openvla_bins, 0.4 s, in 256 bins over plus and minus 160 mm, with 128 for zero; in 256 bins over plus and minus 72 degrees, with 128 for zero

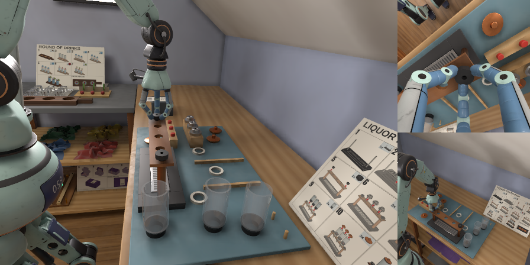R -141 -60 793, -7 91 41, 79 -19 58, 23, tips 0 -19 147, 17 10 147, -17 9 146. Base. Camera 449, 7 -91 -41

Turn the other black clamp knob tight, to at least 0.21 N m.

127 128 128 122 201 161 15 128 128 128 128 128 128 128 128 128 128 128 128
